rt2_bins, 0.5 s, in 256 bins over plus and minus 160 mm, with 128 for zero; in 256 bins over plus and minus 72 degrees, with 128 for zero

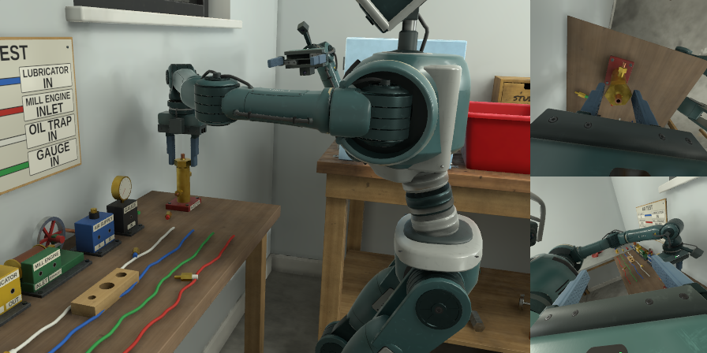R 323 -201 366, 17 98 -7, 98 -17 -10, 110. L 551 -21 122, 0 -1 -100, -100 -6 0, 48. Base. Camera -19 1129 438, 28 -92 -27, -95 -30 2

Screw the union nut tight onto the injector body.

0 128 128 128 128 128 128 0 128 128 128 128 129 230 143 128 128 128
